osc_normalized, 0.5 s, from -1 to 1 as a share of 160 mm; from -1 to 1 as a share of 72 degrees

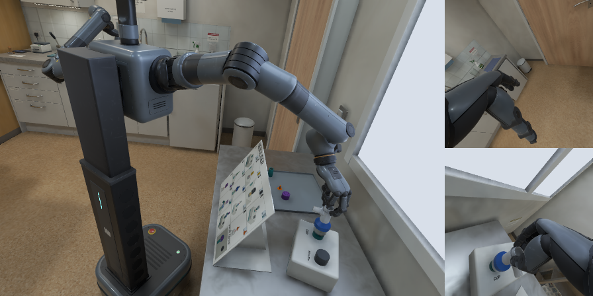R 173 -769 1019, -8 -3 -100, -54 -84 7, 20, tips 17 28 123, 25 63 124, 6 67 125, -14 43 57. L 342 500 1261, 0 -1 -100, -100 0 0, 96, tips 17 13 122, 29 -106 123, 6 -107 125, -18 -107 121. Base. Camera -500 -783 1526, 72 47 -50, 59 -81 8

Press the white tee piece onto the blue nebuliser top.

[0.000, 0.000, 0.026, 0.000, 0.000, 0.000, 0.89, -0.004, 0.009, -0.007, 0.000, -0.001, -0.006, 0.000, 0.007, 0.009, 0.000, 0.000, 0.000, 0.008, -0.037, 0.020, 0.003, 0.001, 0.000, -1.00, 0.000, 0.000, 0.000, 0.000, 0.000, 0.000, 0.000, 0.000, 0.000, 0.000, 0.000, 0.000, 0.000, 0.000, 0.000]
